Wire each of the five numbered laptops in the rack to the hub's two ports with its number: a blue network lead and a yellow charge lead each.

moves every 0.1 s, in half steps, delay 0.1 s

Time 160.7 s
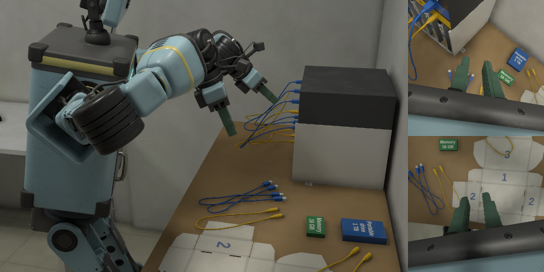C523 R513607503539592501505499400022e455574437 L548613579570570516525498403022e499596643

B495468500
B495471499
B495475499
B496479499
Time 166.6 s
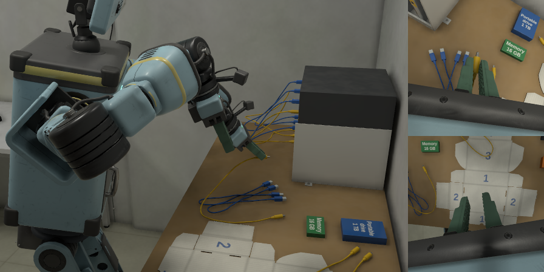C523 R511607485539592501505499400022e452574419 L543653579571571500503497400011e489614651

L531500598500514500500e453482596
L531500596500514500500e448486588
L531500596500514500500e442488580
L531500598500514500500e441486572
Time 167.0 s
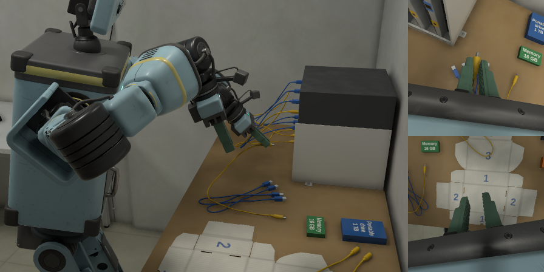C523 R511607484539592501505499400022e452575419 L548653597571570494494498400011e478611670

L531502598500514500500e442484564
L531504598500514500500
L533500596500514500500
L531504596500514500500
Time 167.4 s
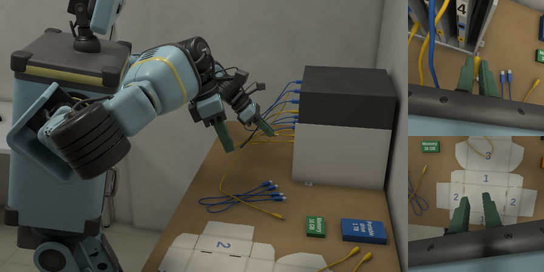C523 R511607485539592501505499400022e452574419 L555653618570570487483498401011e466608683

L534524586500514500500
L539552567500510500500
L539576545500506500500e507520491
L538588523e521528480
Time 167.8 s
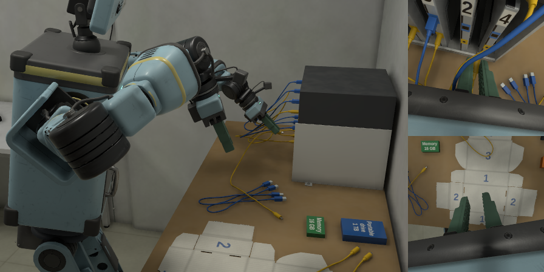C523 R511607485539592501505499400022e452574419 L563663633569570481476498403011e462610685

L535580514e524530474
L531564512
L525534512500500498500
L510518505
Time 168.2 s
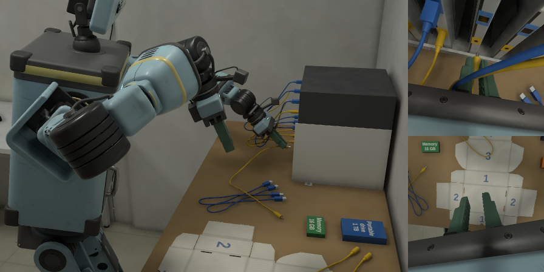C523 R511607485539592501505499400022e452574419 L570676636569570481476498403011e467615680

hold
hold
hold
L510496499500500502500
L520492499502500502500
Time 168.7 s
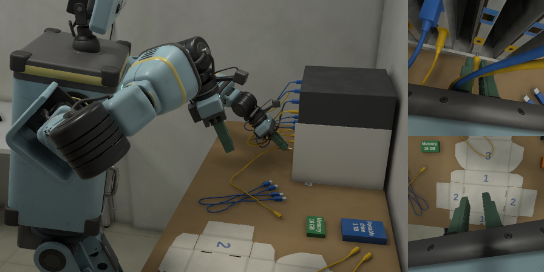C523 R511607485539592501505499400022e452574419 L571676636569570481476498403011e468615679

L524492496502502502500
L520498497
L518498495
L516498495
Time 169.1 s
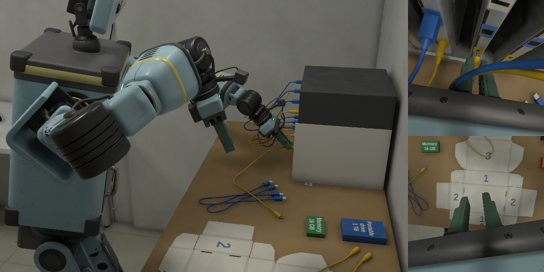C523 R511607485539592501505499400022e452574419 L575676635568571481475499403011e471615676

L520498495
L526498494
L526500494
L524500494
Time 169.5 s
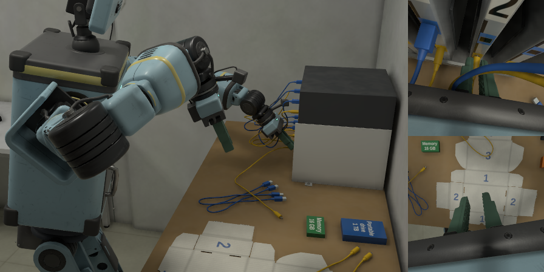C523 R510607485539592501505499400022e452574419 L577675635568571481475498403011e473615674

L522500494
L520500495
L512498497
L504498500
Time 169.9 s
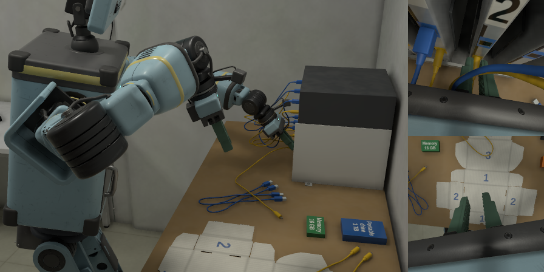C523 R510607485539592501505499400022e452574419 L577676635567572482475498403011e473615674

L502498498
hold
L504498498
hold
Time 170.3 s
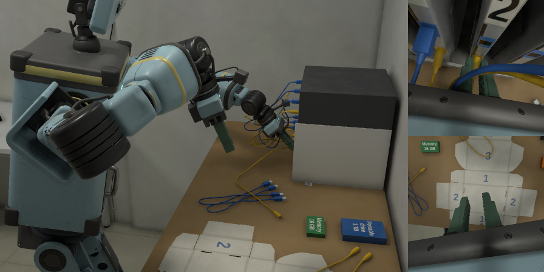C523 R511607485539592501505499400022e452574419 L577676635568571482475499403011e473615674

L504498498500500498511
hold
hold
hold
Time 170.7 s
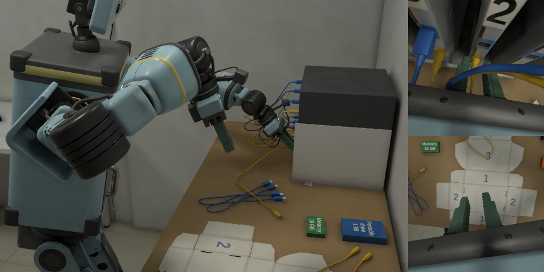C523 R511607484539592501505499400022e452574419 L578675634568571482475499403022e473615674

L496498500
L480486505
L465474511e472480532
L456470505e468478534
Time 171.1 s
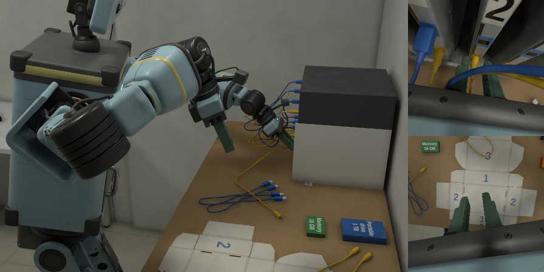C523 R511607485539592501505499400022e452574419 L574672635569570482475499403022e470613678

L457476489498500500500
L464488468498500498500
L470500448500498498500
L471508426500496498500
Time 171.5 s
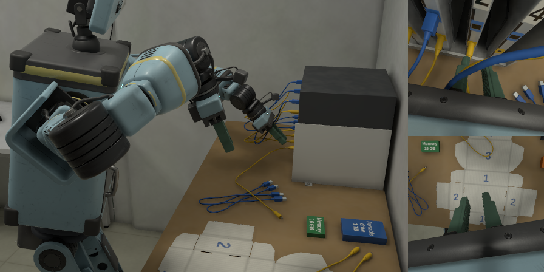C523 R511607485539592501505499400022e452574419 L566669631569570481475498403022e466613681

L472512410500492498500
L475516406500486498500
L479520403500482500500e542532449
L481520403500480500500e548530438
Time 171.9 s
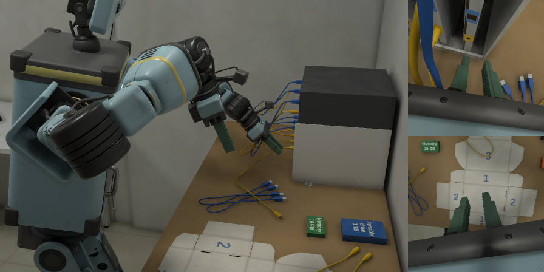C523 R511607485539592501505499400022e452574419 L561672613571569487483498401022e472620674

L481520403500480500500e547534430
L479520403500482500500e543536425
L479520403500482502500e540534417
L481520403500480502500e538532409
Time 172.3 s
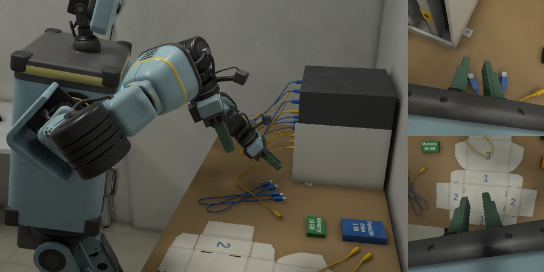C523 R511607485539592501505499400022e452574419 L556677590572570498499498400022e482627658

L481520403500480500500e533532403
L479522403500482500500e527532400
L479520405500482500500e521528396
L479518405500480500500e514524391
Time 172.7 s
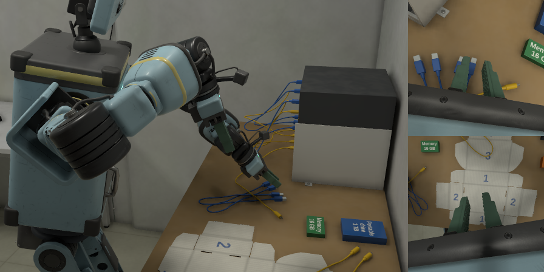C523 R511607485539592501505499400022e452574419 L553681572571570507512498401022e488633636

L480518409500482500500e506520391
L483516423500486500500e499514408
L486512443500488500500
L492506470
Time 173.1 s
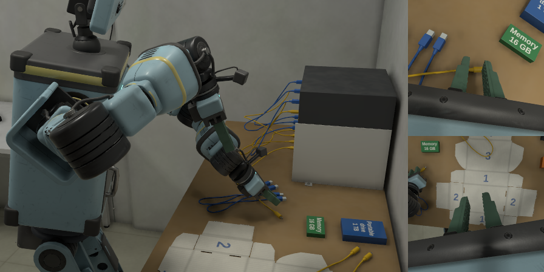C523 R511607484539592501505499400022e452574419 L549685553569571516525498403022e488637616

hold
hold
hold
L502502500500510502500
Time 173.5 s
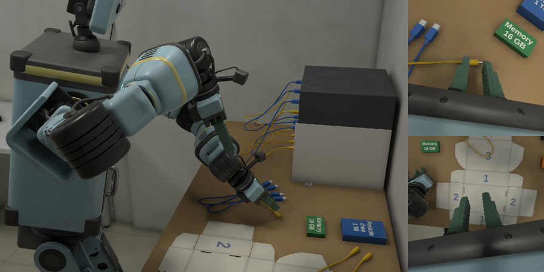C523 R511607485539592501505499400022e452574419 L548685551569571517526498403022e488637615

L504502500500522502500
L506502502500530500500
L506500502500534500500
L506500502498536500500
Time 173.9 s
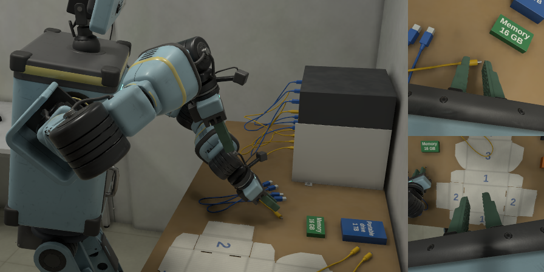C523 R511607485539592501505499400022e452574419 L549686551570571503506498400022e488636622

L506500500498538500500e504484550
L504502500500538500500
L504502502500538500500
L504500502500538500500
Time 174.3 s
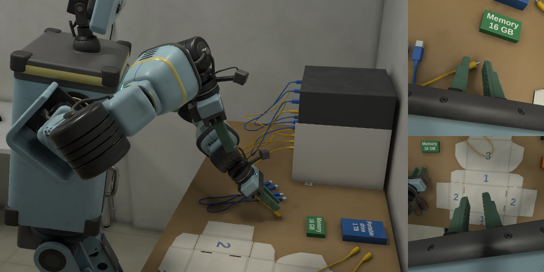C523 R511607485539592501505499400022e452574419 L550686551569571485482498402022e489633633

L504502502500536500500
L502502500500536500500e502476534
L502500502500538502500
L502500502500538502500
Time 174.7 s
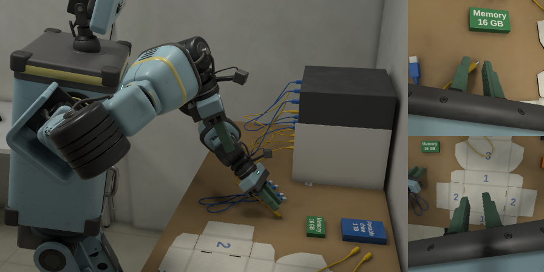C523 R511607485539592501505499400022e452574419 L551686552562570465452498412022e489629640

L502500502498538500500
L500502502498538500500
L502500504500536500500
L500500502500536502500e514444501
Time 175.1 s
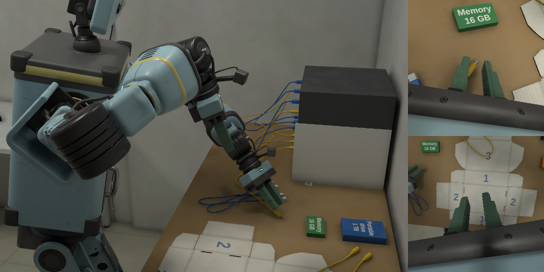C523 R511607485539592501505499400022e452574419 L551686552552570450432498426022e490622644

L500500504500538502500
L502498504500534500500e515448489
L500500504500526500500
L498502500500524500500
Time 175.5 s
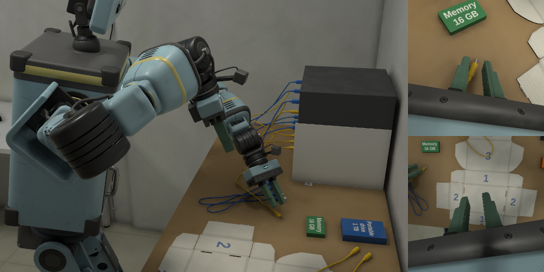C523 R511607485539592501505499400022e452574419 L551686553538570439416498445022e493612643

L498508500500520500500
L496520500500516502500
L496526500
L498530498
